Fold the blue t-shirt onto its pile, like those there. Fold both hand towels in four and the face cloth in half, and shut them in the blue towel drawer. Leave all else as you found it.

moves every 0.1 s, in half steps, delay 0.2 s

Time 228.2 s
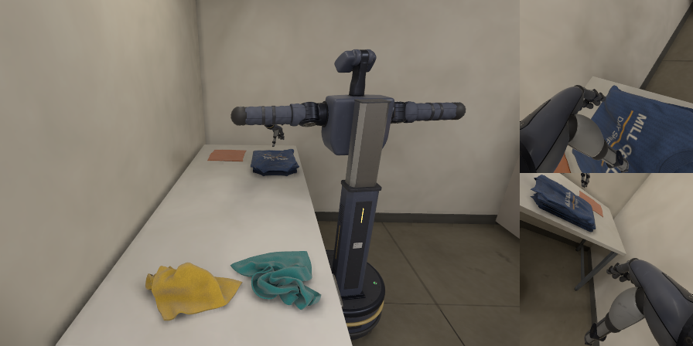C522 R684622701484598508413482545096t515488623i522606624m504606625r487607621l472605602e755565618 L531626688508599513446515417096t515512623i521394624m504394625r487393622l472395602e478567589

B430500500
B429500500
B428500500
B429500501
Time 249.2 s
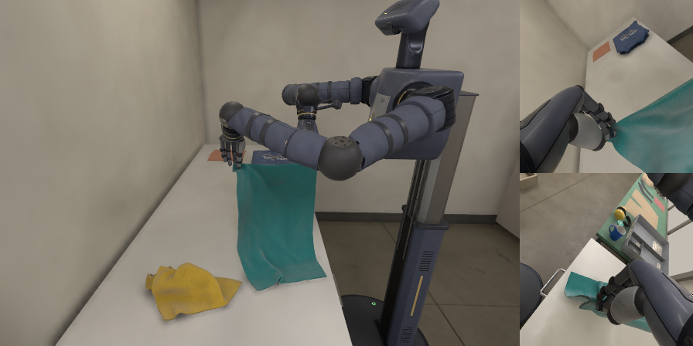C522 R542577479500599513497513401000t516533624i522548625m503547625r487547622l472549609e536536576 L482577477500599513510513401000t515465624i521450626m505452625r487453622l473451609e540548397

R503428519504500499500 L499428530504510501500
R503430519504500499500 L500430526504508501500i496527485e482466525
R503434517 L500434524504506501500e484462522
R504436515504500501500 L503436523504506501500
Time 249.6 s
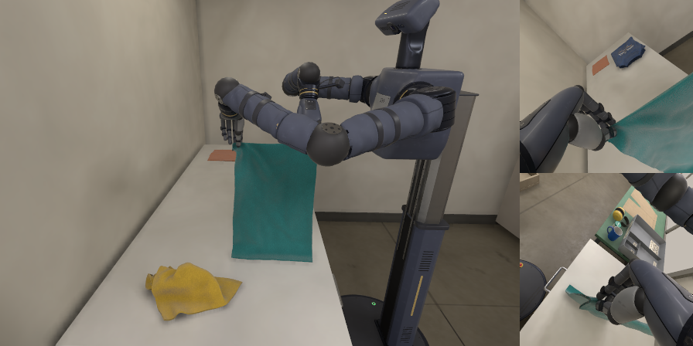C522 R543561483500599516497516401000t516533624i522548625m503547625r487547622l472549609e536527577 L482561484501599516501516401000t516465624i521450626m505452625r487453622l473451609e536542403

R504440515 L501440518
R502442514504502499500 L501442516502502502500t506455474m501513493
R502448514 L500446516502502500500
R502450512 L500450516502502500500
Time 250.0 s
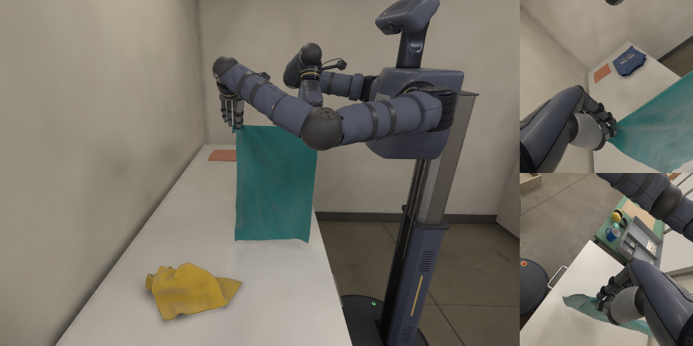C522 R544548487500598518496518402000t516533624i522548625m503547625r487547622l472549609e537519578 L483548488501598518498518402000t516465624i522450626m504452625r487453622l473451609e533535408

R500452510502500500500e508468503 L500452514502502500500t506454474
R502456510 L502456512m503513493
R503458509 L502458510502502500500
R503462509 L500462510
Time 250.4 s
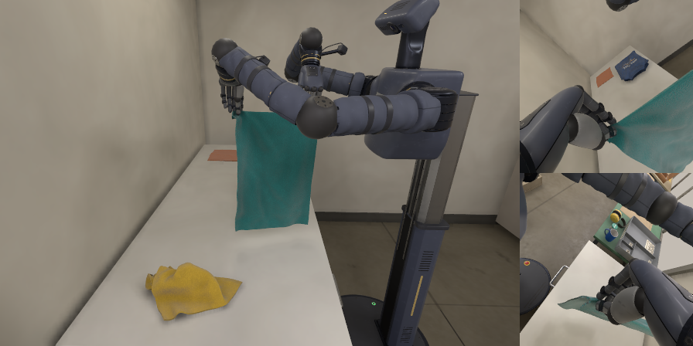C522 R544538489501598520496520402000t516533624i522548625m503547625r487547622l472549609e539513578 L483538492501598520497520402000t516464624i522449626m503453625r487453622l473451609e531530412

R501466508502500500500 L500466510t506455473
R501470508 L501470508
R501474506 L499472506e501474506
R501478504 L501476506e501480506
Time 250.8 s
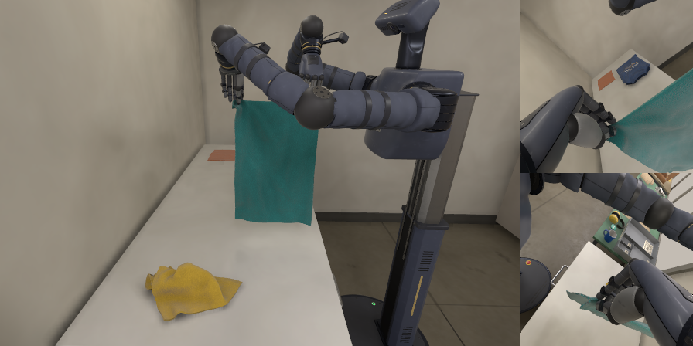C522 R544530491500598520496520402000t516533624i522548625m503547625r487547622l472549609e540509578 L483530494501598520496520402000t516464625i522449626m504452625r487453622l473451609e530525415

R502486502 L502486502
R502494500
hold
hold
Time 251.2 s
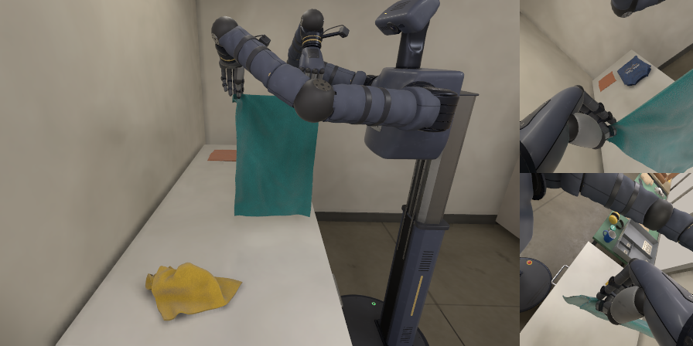C522 R544527492500598520496520402000t516533624i522548625m503547625r487547622l472549609e540507578 L483527494501598520496520402000t516464625i522449626m504452625r487453622l473451609e530523416

hold
hold
hold
hold
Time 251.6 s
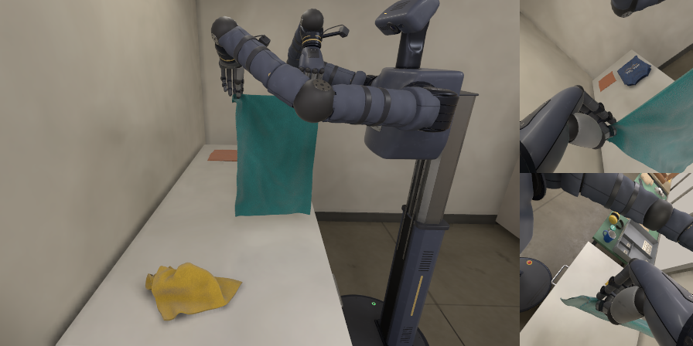C522 R544527492500598520496520402000t516533624i522548625m503547625r487547622l472549609e540507578 L483527494501598520496520402000t516464625i522449626m504452625r487453622l473451609e530523416

hold
hold
hold
L500498500
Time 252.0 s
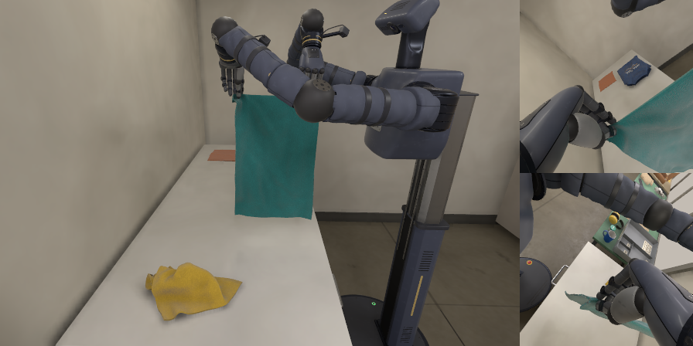C522 R544527492500598520496520402000t516533624i522548625m503547625r487547622l472549609e540507578 L483527494501598520496520402000t516464625i522449626m504452626r487453622l473451609e530523416

hold
hold
hold
hold
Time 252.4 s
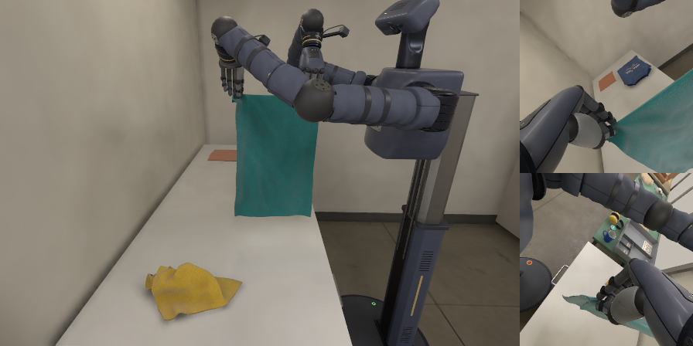C522 R544527492500598520496520402000t516533624i522548625m503547625r487547622l472549609e540507578 L483527494501598520496520402000t516464625i522449626m504452626r487453622l473451609e530523416

hold
hold
hold
hold
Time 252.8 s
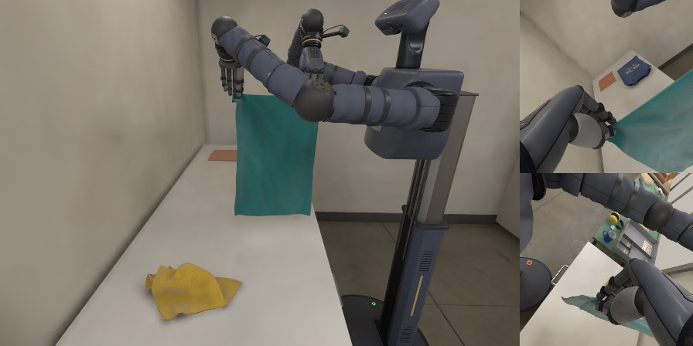C522 R544527492500598520496520402000t516533624i522548625m503547625r487547622l472549609e540507578 L483527494501598520496520402000t516464625i522449626m504452626r487453622l473451609e530523416

hold
hold
hold
hold
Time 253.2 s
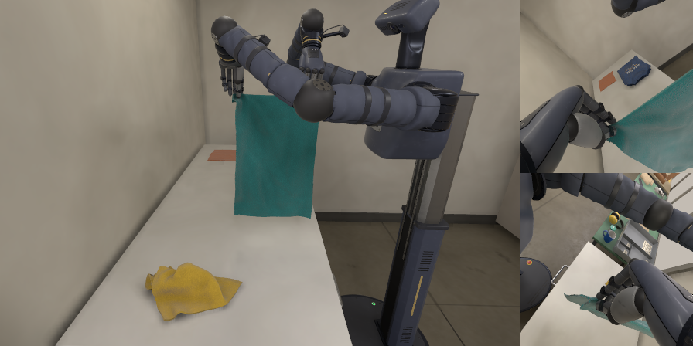C522 R544527492500598520496520402000t516533624i522548625m503547625r487547622l472549609e540507578 L483527494501598520496520402000t516464625i522449626m504452626r487453622l473451609e530523416

hold
hold
hold
hold
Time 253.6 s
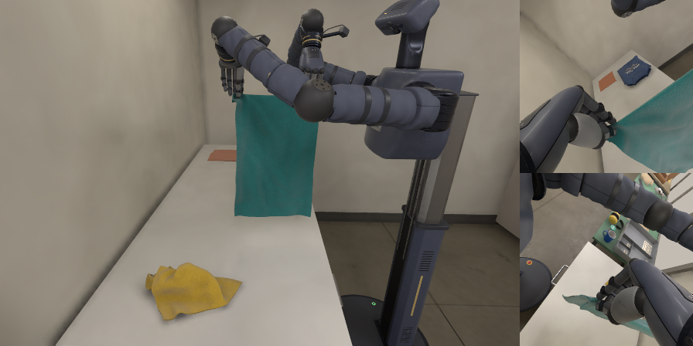C522 R544527492500598520496520402000t516533624i522548625m503547625r487547622l472549609e540507578 L483527494501598520496520402000t516464625i522449626m503452626r487453622l473451609e530523416

hold
hold
hold
hold
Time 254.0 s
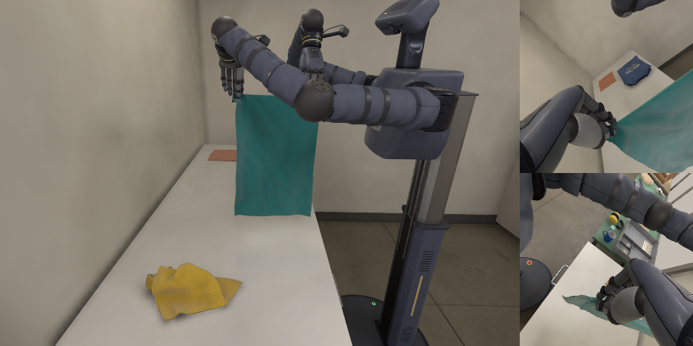C522 R544527492500598520496520402000t516533624i522548625m503547625r487547622l472549609e540507578 L483527494501598520496520402000t516464625i522449626m503452626r487453622l473451609e530523416

hold
hold
hold
hold
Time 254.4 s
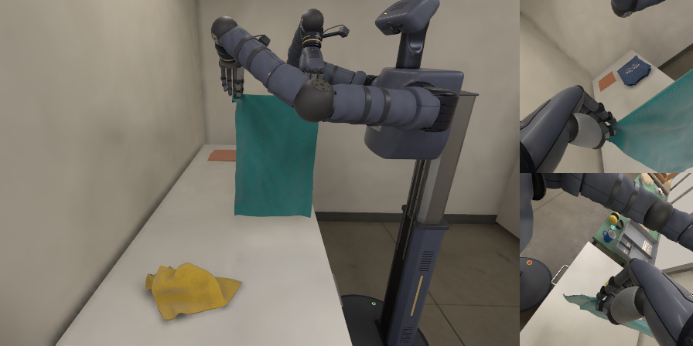C522 R544527492500598520496520402000t516533624i522548625m503547625r487547622l472549609e540507578 L483527494501598520496520402000t516464625i522449626m503452626r487453622l473451609e530523416

hold
hold
hold
hold
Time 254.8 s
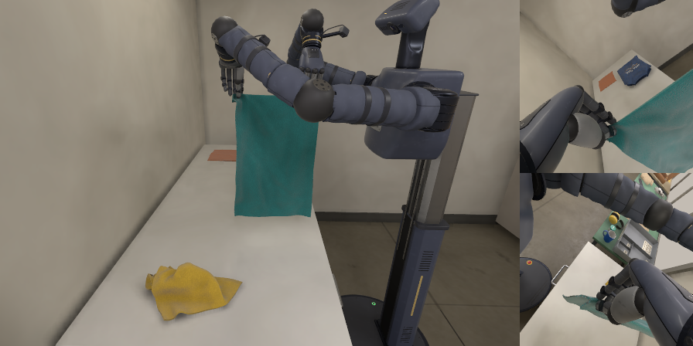C522 R544527492500598520496520402000t516533624i522548625m503547625r487547622l472549609e540507578 L483527494501598520496520402000t516464625i522449626m503452626r487453622l473451609e530523416

hold
hold
hold
R502512500500500498500 L502510502502500500500
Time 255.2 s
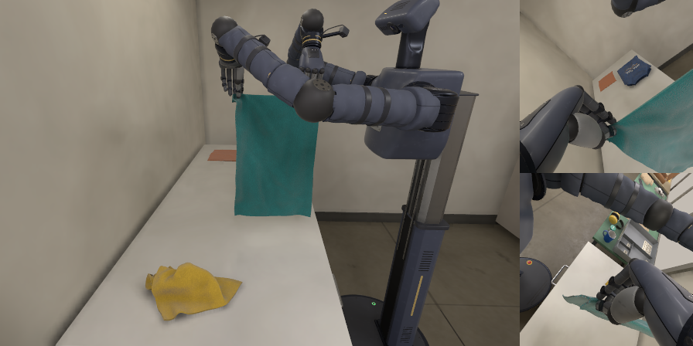C522 R544527492500598520496520402000t516533624i522548625m503547625r487547622l472549609e540507578 L483527494501598520496520402000t516464625i522449626m503452626r487453622l473451609e530523416

R502522498 L502522502
R502528498 L502530502
R502530498502500500500 L501528504
R504530501 L503530505
